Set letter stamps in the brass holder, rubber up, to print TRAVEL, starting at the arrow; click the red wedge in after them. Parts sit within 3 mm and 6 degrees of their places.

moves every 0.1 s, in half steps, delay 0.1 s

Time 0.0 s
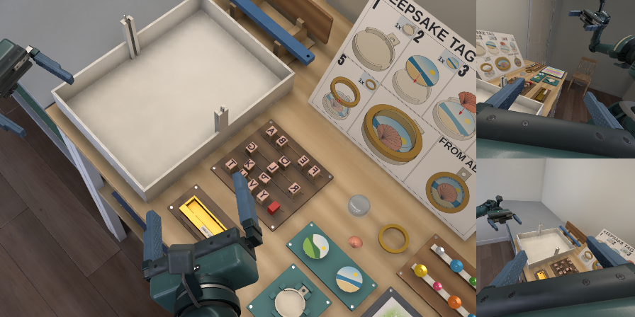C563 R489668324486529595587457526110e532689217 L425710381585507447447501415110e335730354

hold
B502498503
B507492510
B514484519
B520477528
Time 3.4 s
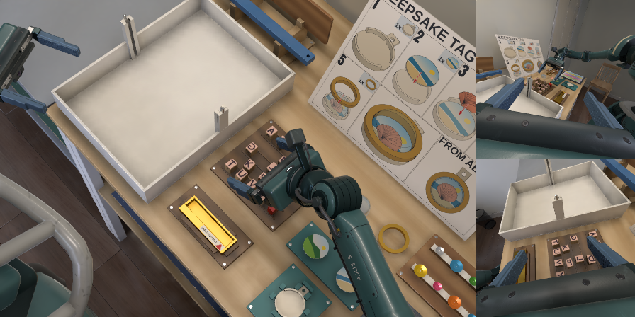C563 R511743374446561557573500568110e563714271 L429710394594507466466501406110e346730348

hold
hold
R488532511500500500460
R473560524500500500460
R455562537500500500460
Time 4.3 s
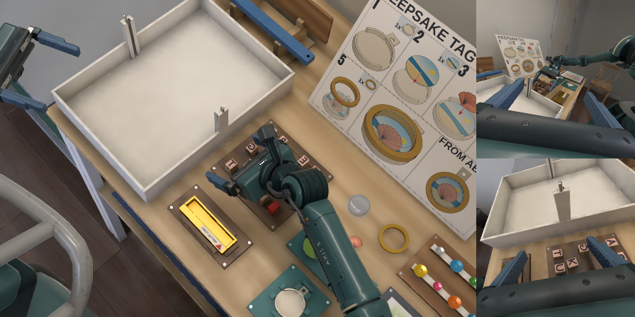C563 R500756383446561557573500569106e556725282 L429710394594507466466501406110e346730348

R495502503500500500460
R500500500500500500460
R502500499500500500460
R500500500500500500460
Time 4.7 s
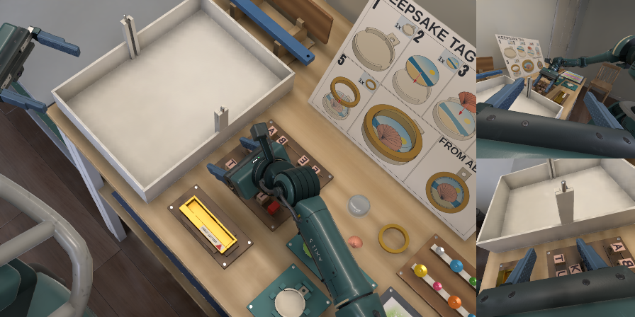C563 R498757385446561558573500568070e555726283 L429710394594507466466501406110e346730348

hold
hold
hold
hold
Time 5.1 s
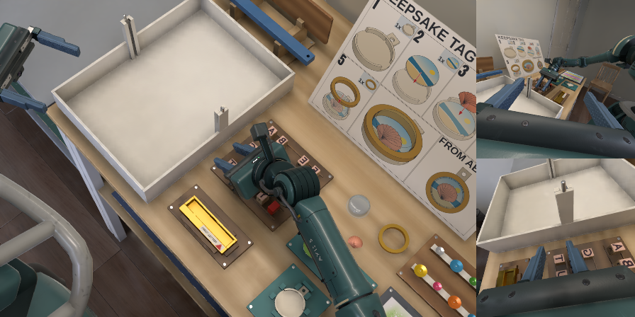C563 R498757385446561558573500568034e555726283 L429710394594507466466501406110e346730348

R502514499
R503528500
R502530499
R500520500
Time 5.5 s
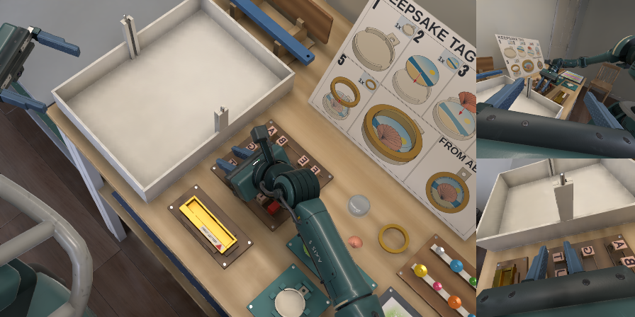C563 R498760385446561558573500568030e555727283 L429710394594507466466501406110e346730348

R500510500
hold
hold
R500500500500500500470
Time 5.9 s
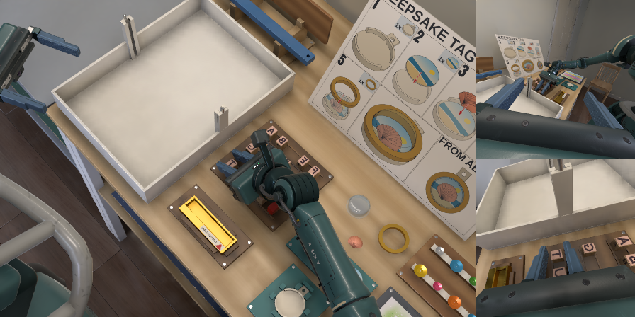C563 R498763385446561558573500568030e554728283 L429710394594507466466501406110e346730348

hold
hold
hold
hold
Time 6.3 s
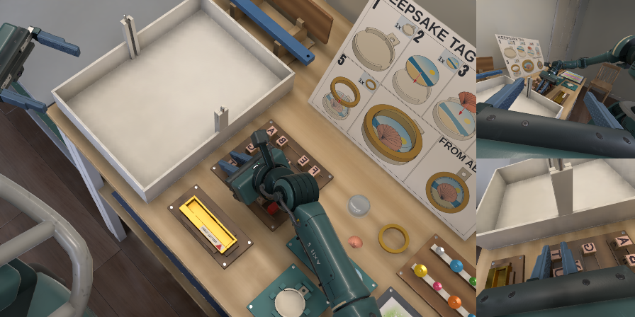C563 R498763385446561558573500568019e554728283 L429710394594507466466501406110e346730348

hold
R500490500
R500480500
R502468496
R502464489
R504472468
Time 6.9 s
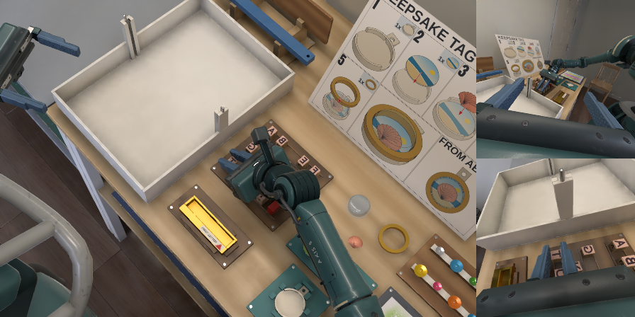C563 R498759384446561558573500568019e555726283 L429710394594507466466501406110e346730348

R507482441
R510492411
R511498396501498502500
R503500397
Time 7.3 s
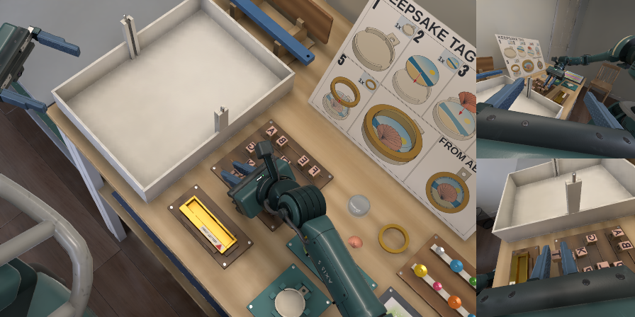C563 R500755375446561558573500568019e561720272 L429710394594507466466501406110e346730348

R492502410
R480508428
R475512449
R478512469
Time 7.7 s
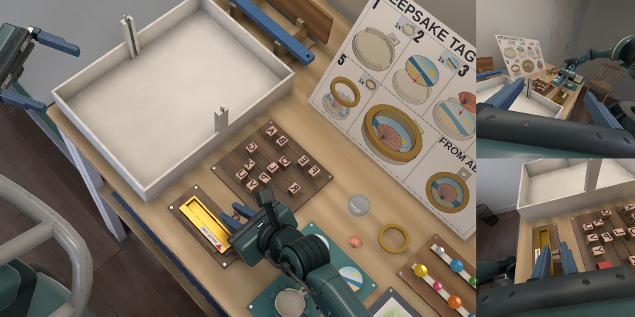C563 R499755352446561558573500569019e565707257 L429710394594507466466501406110e346730348

R486508483
R493506493
hold
R500500500
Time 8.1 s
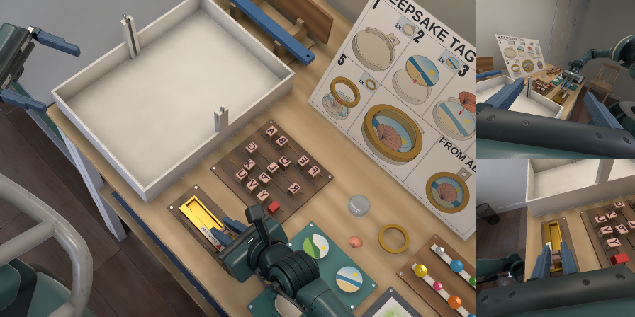C563 R495757348445561557572500569019e565706255 L429710394594507466466501406110e346730348

hold
R500500500
R502504499
R504508495
R507508493
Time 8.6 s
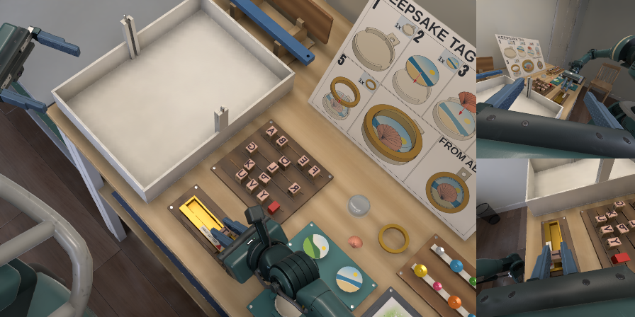C563 R495758347445561557572500569019e565706255 L429710394594507466466501406110e346730348

R504506495
R502506499497500500500
R500508500
R500510500
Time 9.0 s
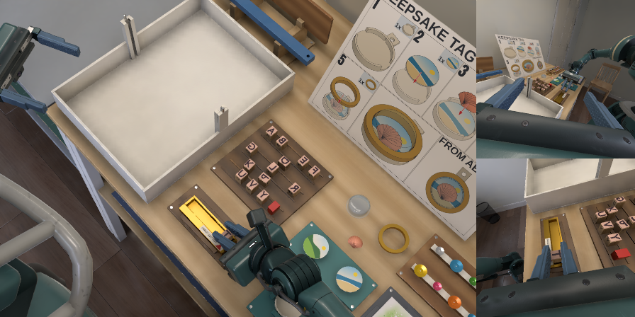C563 R496759347446562557572500569019e565705255 L429710394594507466466501406110e346730348

R502510496
R504508495
R503508498
R502510499
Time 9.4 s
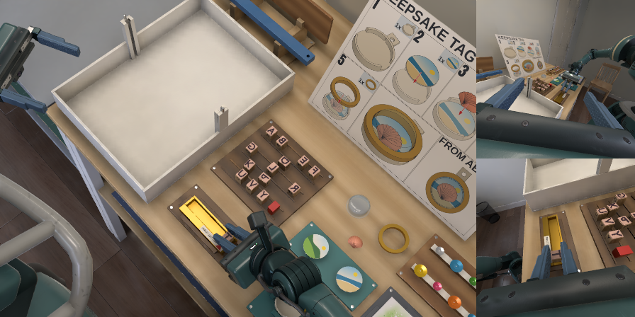C563 R497761346445562557572501569019e565705254 L429710394594507466466501406110e346730348

hold
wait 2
R502502499
R502504499500500500511
hold
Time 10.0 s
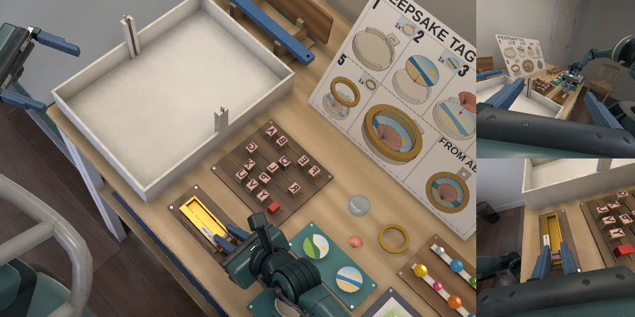C563 R497762346445561557573501569019e565706254 L429710394594507466466501406110e346730348

hold
hold
hold
hold
R498492501
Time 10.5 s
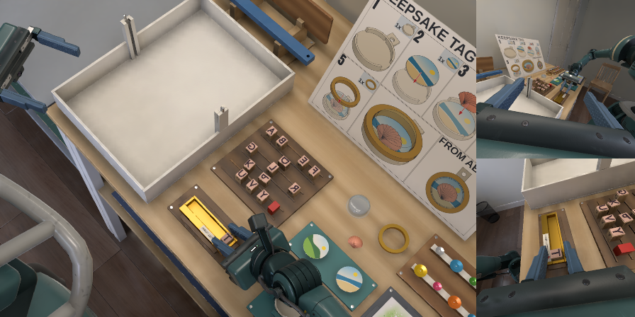C563 R497763346445561557573501569030e565706254 L429710394594507466466501406110e346730348

R500482500
R504474502
R507472507
R524478520
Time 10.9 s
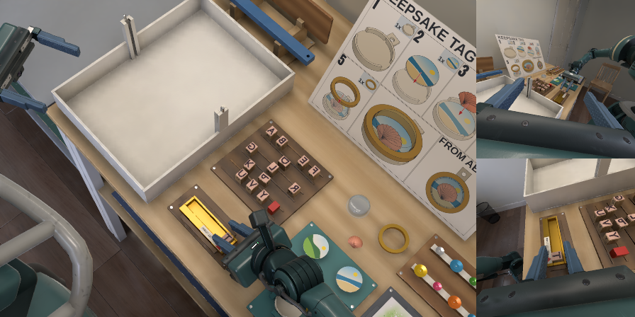C563 R497759346445562557573501569030e566704254 L429710394594507466466501406110e346730348

R542486534501500502500
R561494550
R573498561501500502500
R578500564503500500500
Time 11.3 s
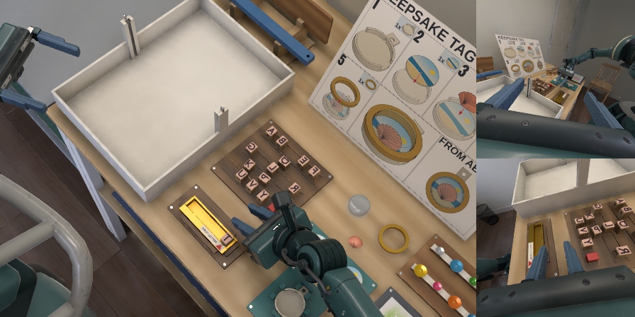C563 R508756355445561557573501569030e566704256 L429710394594507466466501406110e346730348

R577504563503500500500
R571506558501500502500
R559506548501502502500
R543504536
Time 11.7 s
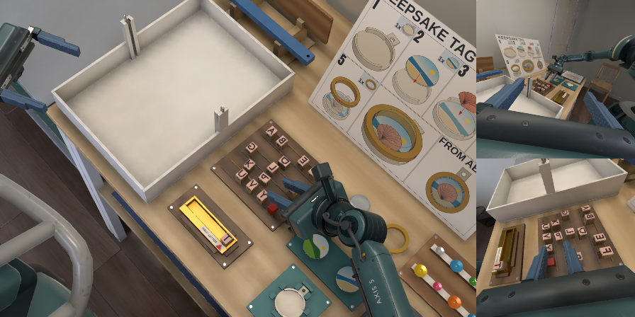C563 R524757368444559558572501569030e564712262 L429710394594507466466501406110e346730348

R525504521
R513502511
R504502502500500500500
hold
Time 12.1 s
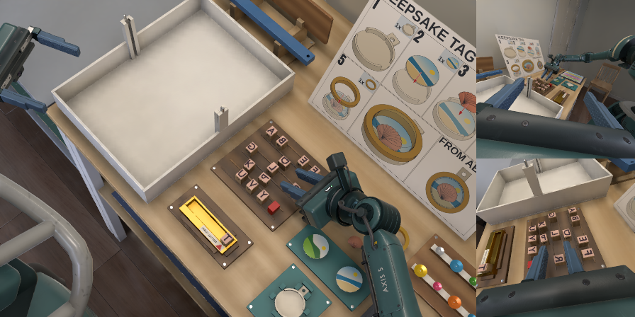C563 R529757372444559559573501569030e563716266 L429710394594507466466501406110e346730348

hold
R498514501502500499500
R498528501502502499500
R500528500
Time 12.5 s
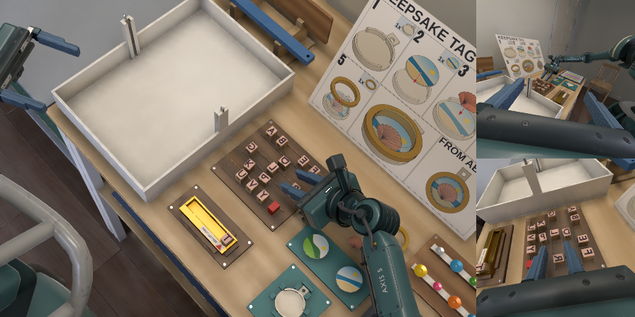C563 R529758372444559559573500569030e563716266 L429710394594507466466501406110e346730348

R500522500
hold
hold
R500500500
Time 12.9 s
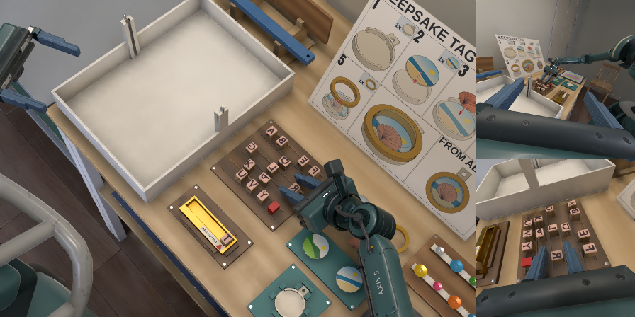C563 R529763373445558560573500568030e562718266 L429710394594507466466501406110e346730348

R500500500500500500470
hold
hold
hold
hold
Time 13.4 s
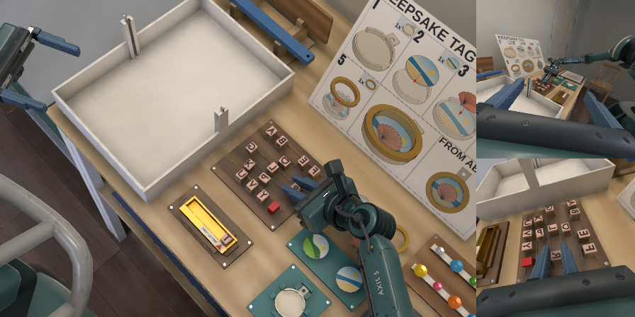C563 R529763373445558560573500568020e562718266 L429710394594507466466501406110e346730348

hold
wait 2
R500490500
R497480500
R485470493
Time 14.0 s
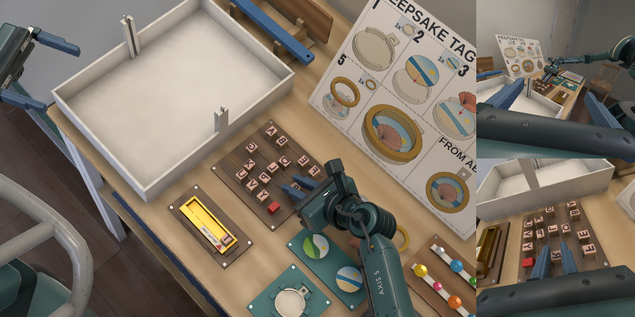C563 R529762373445558560573500568019e562718266 L429710394594507466466501406110e346730348

R468464486
R440470472500498500500
R414482459
R401492448
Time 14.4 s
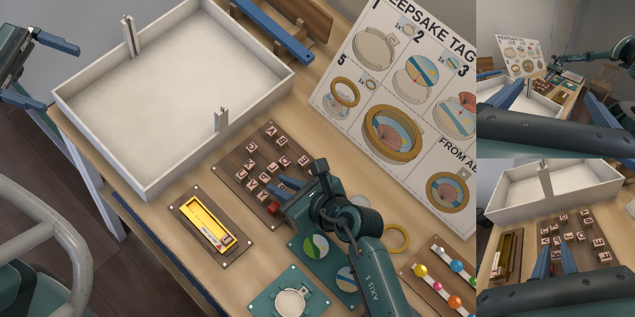C563 R521756369445559559573500568019e564713263 L429710394594507466466501406110e346730348

R401500441
R410506439
R426512442
R450514457
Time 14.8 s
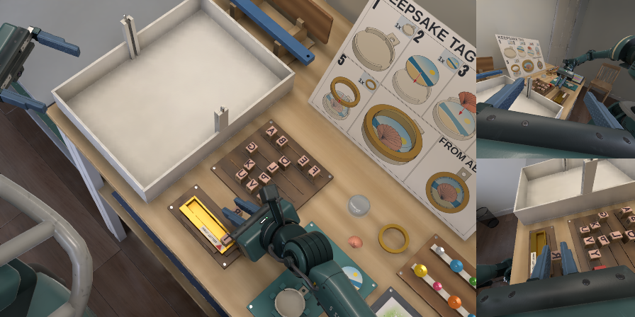C563 R500755357445559559573500569019e565709259 L429710394594507466466501406110e346730348

R470514475498498501500
R487508489
hold
R500500500
